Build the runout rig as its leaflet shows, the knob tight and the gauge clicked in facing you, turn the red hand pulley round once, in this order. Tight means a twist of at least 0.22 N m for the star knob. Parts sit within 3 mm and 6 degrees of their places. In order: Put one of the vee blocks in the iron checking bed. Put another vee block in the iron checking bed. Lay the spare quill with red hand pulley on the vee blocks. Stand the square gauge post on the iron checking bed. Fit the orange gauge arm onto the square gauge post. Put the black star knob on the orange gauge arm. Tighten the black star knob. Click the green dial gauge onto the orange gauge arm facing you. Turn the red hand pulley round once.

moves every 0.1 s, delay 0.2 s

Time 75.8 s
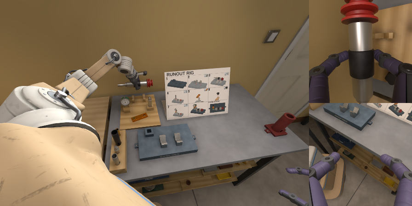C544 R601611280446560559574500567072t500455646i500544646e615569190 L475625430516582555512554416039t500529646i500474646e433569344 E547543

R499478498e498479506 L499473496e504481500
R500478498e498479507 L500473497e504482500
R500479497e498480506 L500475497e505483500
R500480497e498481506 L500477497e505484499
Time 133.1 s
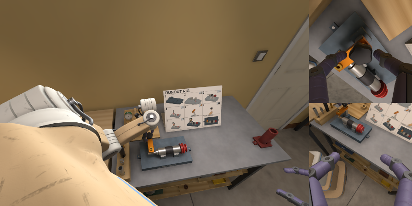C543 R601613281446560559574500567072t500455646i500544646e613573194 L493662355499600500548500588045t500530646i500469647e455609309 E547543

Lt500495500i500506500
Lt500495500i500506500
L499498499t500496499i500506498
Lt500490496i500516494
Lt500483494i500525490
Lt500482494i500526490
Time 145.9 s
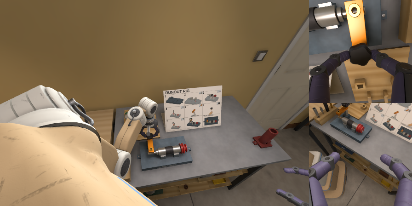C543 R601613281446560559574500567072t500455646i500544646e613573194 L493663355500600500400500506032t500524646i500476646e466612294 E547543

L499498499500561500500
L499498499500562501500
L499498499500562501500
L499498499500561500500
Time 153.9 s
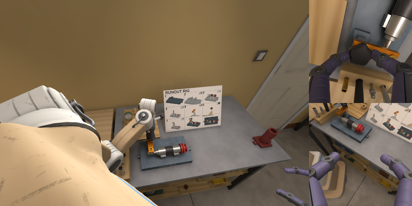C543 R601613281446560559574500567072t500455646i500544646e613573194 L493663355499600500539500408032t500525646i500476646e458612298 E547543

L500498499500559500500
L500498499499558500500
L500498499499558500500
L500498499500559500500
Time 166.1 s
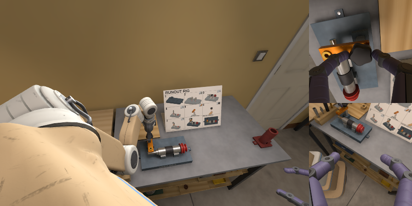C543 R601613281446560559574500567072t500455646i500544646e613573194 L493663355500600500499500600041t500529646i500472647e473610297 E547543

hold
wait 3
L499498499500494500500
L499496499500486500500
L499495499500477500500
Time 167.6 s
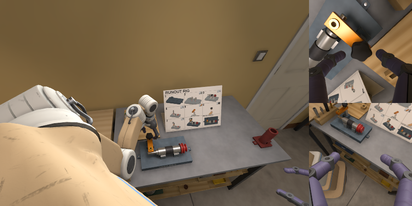C543 R601613281446560559574500567072t500455646i500544646e612573194 L493659355499600500414499551053t500535646i500466647e470611294 E547543

L499495500501444500500
L499495500500443500500
L499495499500443500500e496500504
L499495499500443500500
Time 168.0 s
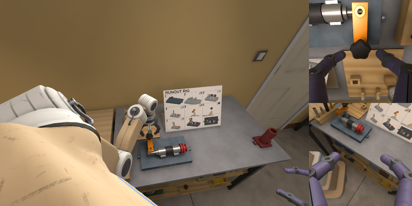C543 R601613281446560559574500567072t500455646i500544646e613573194 L493658355500600501403500475053t500535646i500466647e466612294 E547543

L499495499500444499500
L499496499500443499500
L499496499501445500500
L500495500501448500500
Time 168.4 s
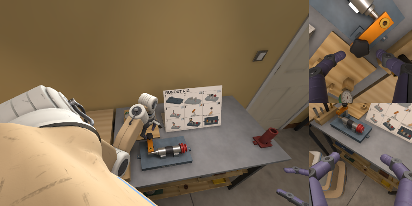C543 R601613281446560559574500567072t500455646i500544646e612573194 L493656355500600500451500413053t500535646i500466647e464612295 E547543

L504493500501455499500t500505500i500494500
L518484501505463495500t500511500i500488500
L530476503510468493500
L527478507513472491500
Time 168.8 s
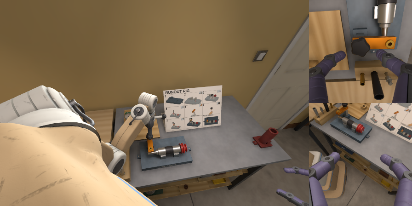C543 R601613281446560559574500567072t500455646i500544646e613573194 L494655355500600501513501401053t500536646i500466647e461612297 E547543

L516485511515472490500
L504493514515472490500
L495497517516471490500
L484499519515472490500
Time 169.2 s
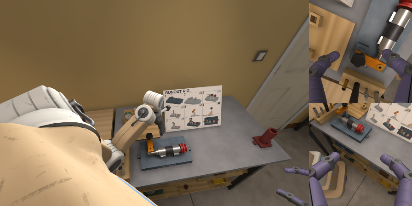C543 R601613281446560559574500567072t500455646i500544646e612573194 L504647359507598519560511421075t500546646i500454647e457612299 E547543

L474500521515473490500
L462500524516472490500
L452500526516472490500
L445503526515473491500
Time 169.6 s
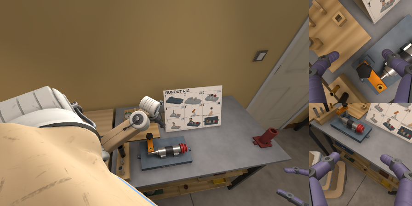C543 R601613281446560559574500567072t500455646i500544646e613573194 L499646367508590542587514453075t500546646i500454647e443610302 E547543

L441507527514475491500
L441511525512479493500e488502474
L443516522509483495500e497505471
L452520521507487497500e502505480
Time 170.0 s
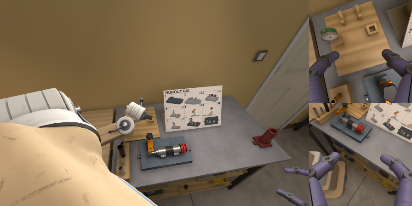C543 R602612281446560559574500567072t500455646i500544646e613573194 L481647377500580560599509488076t500546646i500454647e428607301 E547543

L464524519505491498500e507505490
L478525516503495499500
L490523511
L497514506
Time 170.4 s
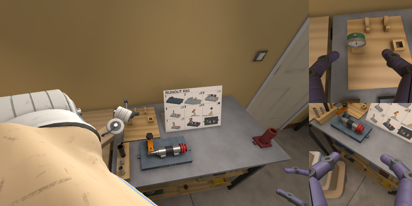C543 R602613281446560559574500567072t500455646i500544646e613573195 L459656389491573568599501512076t500546646i500454647e428609292 E547543

L499505501
hold
hold
hold
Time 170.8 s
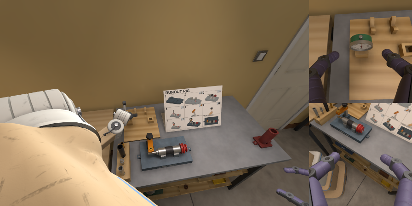C543 R602613281446560559574500567072t500455646i500544646e613573194 L456662392490572569599500514076t500546646i500454647e431610292 E547543

hold
L499507507
L499515515i500501500
L498519519501499499500t500494500i500509500
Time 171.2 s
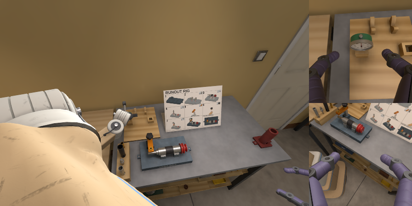C543 R602613281446560559574500567072t500455646i500544646e613573194 L456662392490572569599500514076t500546646i500454647e431610292 E547543

L498517517t500497500i500503500
L497515515t500492499i500512499
L497512512t500501500i500498500
L498507507t500502500
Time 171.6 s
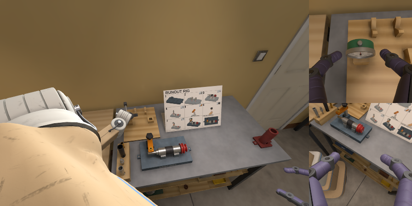C543 R602613281446560559574500567072t500455646i500544646e613573194 L455670400490572569599500515067t500543646i500459647e436610298 E547543

hold
hold
Lt500495500i500505500
Lt500495500i500505500
Lt500495500i500505500
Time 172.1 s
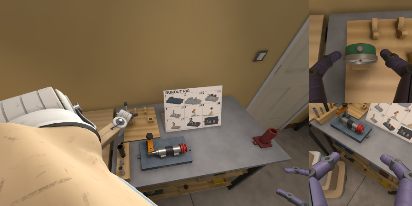C543 R602613281446560559574500567072t500455646i500544646e613573194 L455673403490572569599500515069t500543646i500458647e439610301 E547543

Lt500495500i500505500
Lt500495500i500505500
Lt500495500i500505500
Lt500495500i500505500
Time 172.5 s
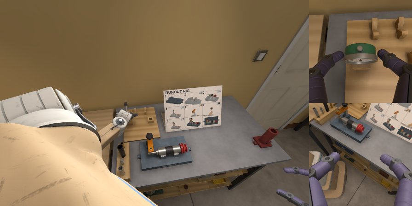C543 R602613281446560559574500567072t500455646i500544646e613573194 L455673403490572569599500515059t500538646i500462647e439610301 E547543

Lt500499500i500501500
Lt500489497i500516496
Lt500478493i500532489
Lt500469489i500543482
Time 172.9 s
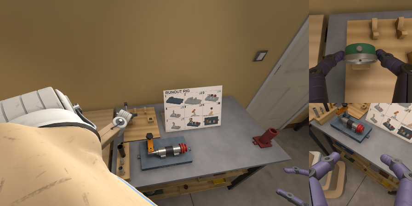C543 R602613281446560559574500567072t500455646i500544646e613573194 L455673403490572569599500515051t500534646i500466647e439610301 E547543

Lt500471490
Lt500471489i500543481
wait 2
L499488499
L499478499e491498500
L500471499
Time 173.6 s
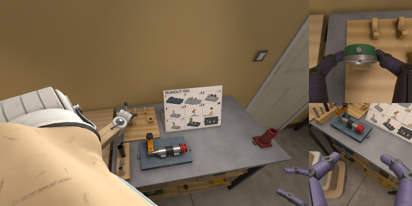C543 R602613281446560559574500567072t500455646i500544646e613573194 L455674402490572569599500515046t500531645i500468646e439610301 E547543

L500469498
L500468499
L499468499
L500471499
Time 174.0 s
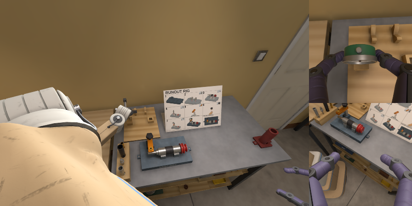C543 R602613281446560559574500567072t500455646i500544646e613573194 L455664402490572569599500515046t500531645i500468646e435609300 E547543

L500475499
L500484499
hold
hold
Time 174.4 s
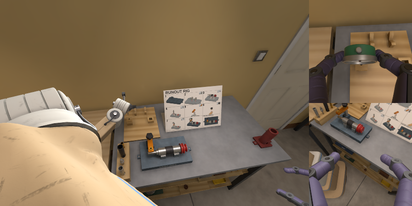C543 R602613281446560559574500567072t500455646i500544646e613573194 L455653402490572569599500515046t500531645i500468646e433609299 E547543

L499498499
hold
B502498507
B505494519
B509490532
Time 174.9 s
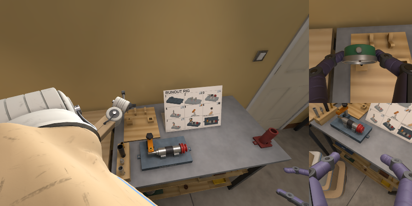C543 R602613281446560559574500567072t500455646i500544646e613573194 L455651402490572569599500515046t500531645i500468646e433609300 E547543

B513487546
B517484557
B520481567
B522478575
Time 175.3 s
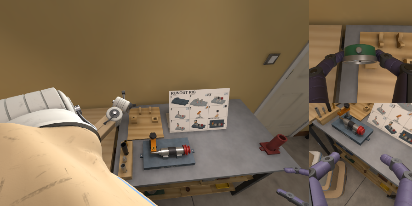C543 R602613281446560559574500567072t500455646i500544646e613573195 L455651403490572569599500515046t500531645i500468646e434609300 E547543

B523477579
B524477581
B523478578
B522478576
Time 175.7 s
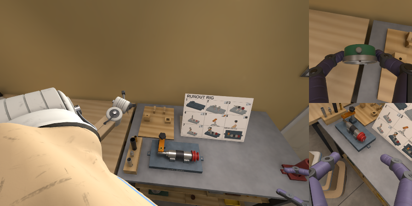C543 R602613281446560559574500567072t500455646i500544646e616573198 L455651403490572569599500515046t500531645i500468646e433609298 E547543

B521480570
B518482561
B515485550
B511488540
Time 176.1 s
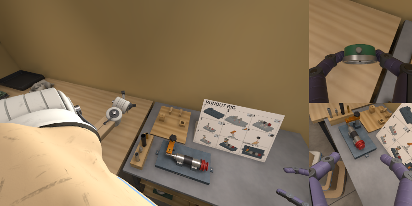C543 R602613281446560559574501567072t500455646i500544646e615573197 L455651402490572569599500515046t500531645i500468646e433609298 E547543

B507493526
B503496513
B501496509
B501493518
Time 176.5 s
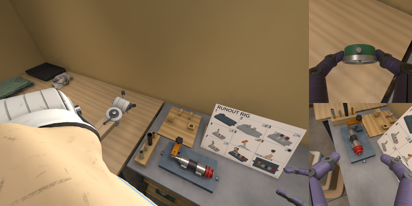C543 R601613281446560559574501567072t500455646i500544646e612573194 L454651402490572569599500515046t500531645i500468646e432609299 E547543

B502488531
B503482544
B504477555
B505473566
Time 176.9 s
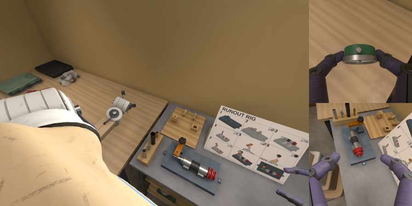C544 R602612281446560559574500567072t500455646i500544646e614573194 L455651402490572569599499515046t500531645i500468646e434609299 E547543

B505471573
B506468579
B506467581
B506467580
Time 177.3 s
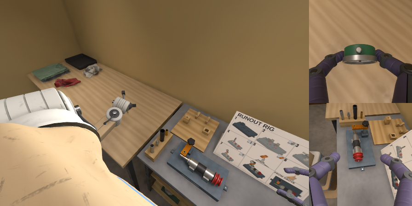C543 R602613281446560559574500567072t500455646i500544646e613573194 L455651402490572569599500515046t500531645i500468646e433609300 E547543

B506469576
B506472571
B505475563
B503479551
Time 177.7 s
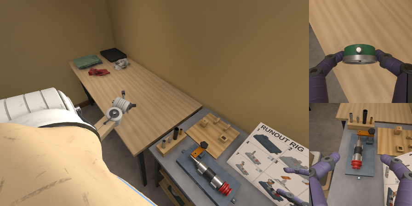C543 R602613281446560559574500567072t500455646i500544646e613573195 L455651403490572569599500515046t500531645i500468646e433609300 E547543

B502483540
B502489527
B501495512
hold
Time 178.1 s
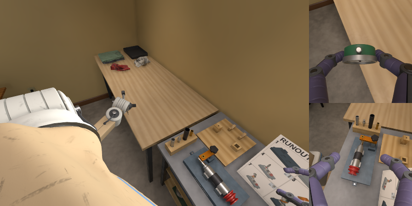C543 R601613281446560559574500567072t500455646i500544646e613573194 L455651402490572569599500515046t500531645i500468646e433609300 E547543

L499499500
hold
hold
hold
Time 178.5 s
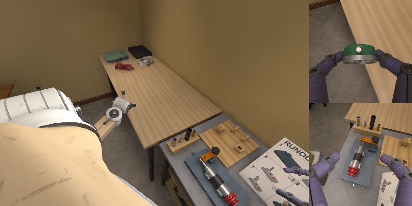C543 R602613281446560559574500567072t500455646i500544646e613573194 L455651402490572569599500515046t500531645i500468646e433609300 E547543

E494502
E472510
E440521
E405533
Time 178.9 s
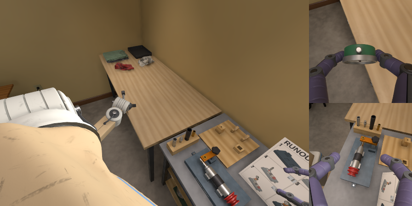C544 R601613281446560559574500567072t500455646i500544646e613573195 L454651402490572569599500515046t500531645i500468646e433609299 E547543

E378542
E366546
E372543
E395535
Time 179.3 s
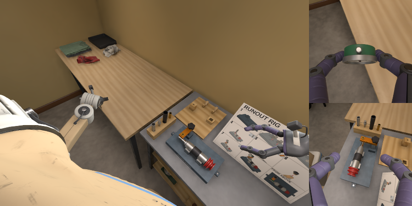C550 R580610311431560539550500587072t500455646i500544646e618570232 L403649381469572563589500545046t500531645i500468646e414606276 E529549

E431523
hold
hold
hold
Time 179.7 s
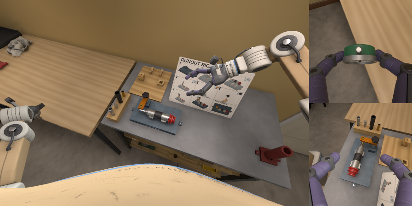C559 R534607340420560503504500600072t500455646i500544646e604567287 L345646322444572541559500581046t500531645i500468646e402603234 E502558

hold
hold
hold
L511491501500503500500
L523483504500506500500
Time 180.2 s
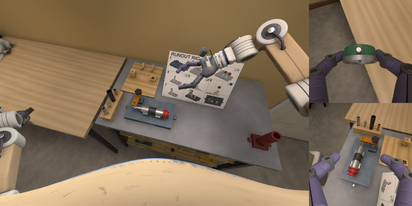C560 R529607342420560499499500600072t500455646i500544646e601567293 L340646314442572539555500584046t500531645i500468646e402603229 E499559

L536476506500509500500
L544474508500511500500
L550476510500513500500e499499493
L553480511500514499500e496498495
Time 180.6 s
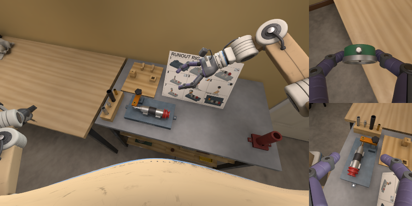C560 R529607342420560499499500600072t500455646i500544646e601567293 L348640316445572543561500579046t500531645i500468646e404603227 E499559

L555486512499515499500
L557491512499516500500
L557496512500516500500
L558498512500516499500
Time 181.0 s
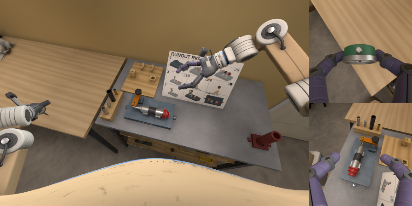C560 R529607342420560499499500600072t500455646i500544646e601567293 L369632321454572552575500566046t500531645i500468646e402602223 E499559

L559498513500516499500
L559498513499515500500e482492525
L558498512499515500500e484492529
L558498511499515499500e494496529
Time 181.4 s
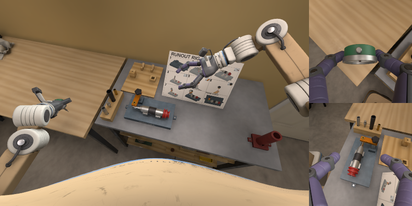C560 R529607342420560499499500600072t500455646i500544646e601567293 L392632326467572560587500548046t500531645i500468646e395599227 E499559

L559498511500516499500e505502528
L560498511500516500500e513506527
L560498511500516500500e522509524
L561497511499516499500e528512520
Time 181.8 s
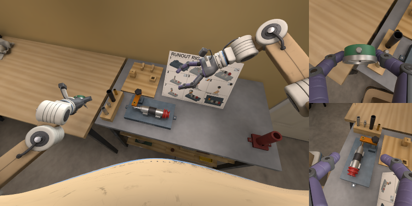C560 R529607342420560499499500600072t500455646i500544646e601567293 L412632331478573565595500532046t500531645i500468646e390596239 E499559

L559497511499516499500e533514515
L558497511500516499500e538515512
L558497511500516499500
L558498511500515499500
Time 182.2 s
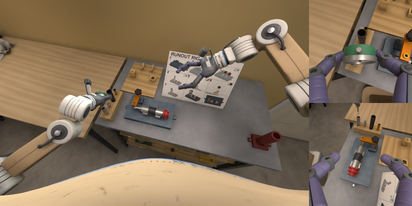C560 R529607342420560499499500600072t500455646i500544646e601567293 L439632337494574567600501508046t500531645i500468646e398599248 E499559

L557499511499515500500
L552501510500514500500
L538509507500511499500
L520516502500506499500
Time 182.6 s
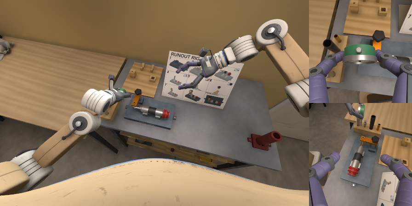C560 R529607342420560499499500600072t500455646i500544646e600567293 L459632342507574567599501489046t500531645i500468646e414604253 E499559

L507513499
L501505498500501500500
Lt500472491
hold
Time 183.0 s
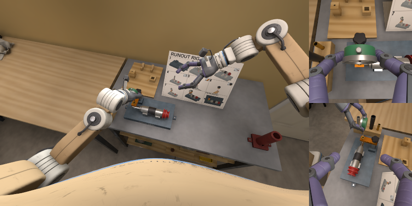C560 R529607342420560499499500600072t500455646i500544646e600567292 L473637344515574565597501476046t500531645i500468646e422605254 E499559

hold
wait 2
L498499498
hold
hold
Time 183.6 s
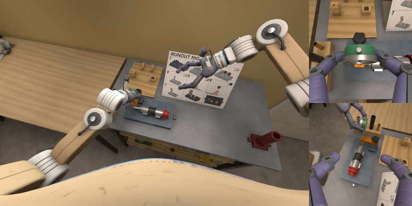C560 R529607342420560499499500600072t500455646i500544646e600567293 L473638344516574565597501476046t500531645i500468646e423605253 E499559

hold
L497501501
L496504502
L496508501e501500500
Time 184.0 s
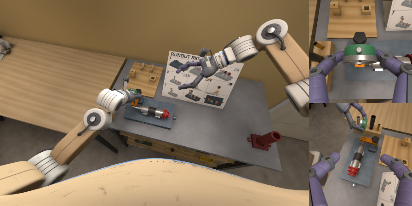C560 R529607342420560499499500600072t500455646i500544646e600567293 L473638344516574565597501476046t500531645i500468646e422605253 E499559

L498509500
L499512499
L500512498
L500508498
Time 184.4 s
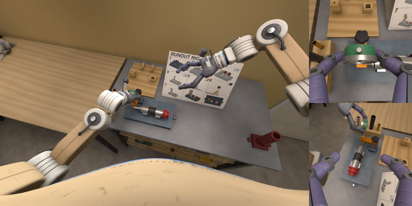C560 R529607342420560499499500600072t500455646i500544646e600567292 L472642345515574565597501476046t500531645i500468646e422605253 E499559

hold
hold
hold
L499505498
L499511498
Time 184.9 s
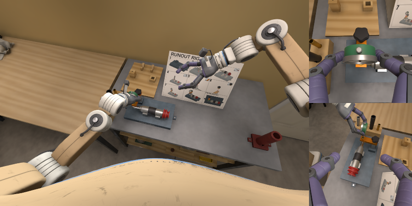C560 R529607342420560499499500600072t500455646i500544646e600567293 L472645345515574565597501476046t500531645i500468646e423606252 E499559

L500513498
L499515498
L498518497t500471489i500542482
L499515499
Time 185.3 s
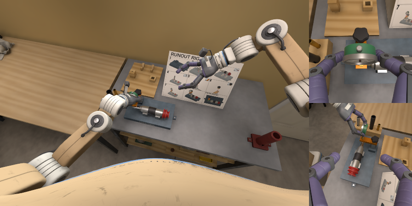C560 R529607342420560499499500600072t500455646i500544646e600567293 L472647346516573566597500476046t500531645i500468645e423606252 E499559

L500507499t500476490i500533485
L501506497t500486496i500517495
L500507497t500486496i500517494
L500506499t500484494i500519491
